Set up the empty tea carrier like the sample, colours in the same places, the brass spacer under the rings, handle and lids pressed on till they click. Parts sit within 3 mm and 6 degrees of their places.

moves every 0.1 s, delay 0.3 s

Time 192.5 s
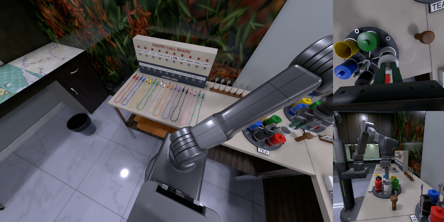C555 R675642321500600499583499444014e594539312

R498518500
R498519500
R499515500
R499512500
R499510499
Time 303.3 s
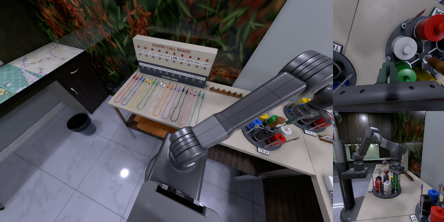C555 R684651333501600494401500486005e602552321

hold
hold
R499489499
R499478499
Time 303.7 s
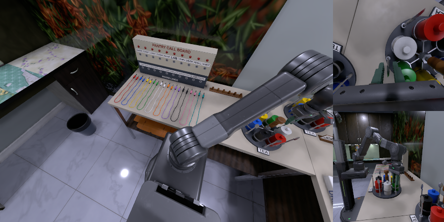C555 R684651333501600494401500486021e602551321

R499465499
R497458500500498500540
R490454500501492500540
R481456501502485500540
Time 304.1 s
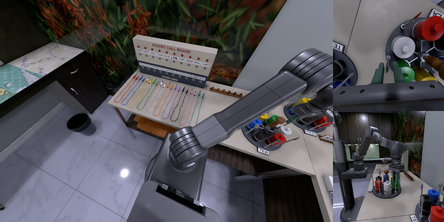C555 R684647333501600494401500486021e600550320

R471460501502482500540
R464464501501482501540
R461466501501482501540
R460468502501482501540
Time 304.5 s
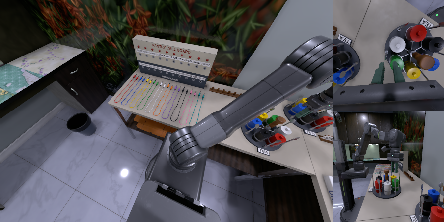C555 R680628333502600496403501474021e593540318

R460470501501483501534
R463473501501484502500
R472479501501487502500
R481486500501492501500
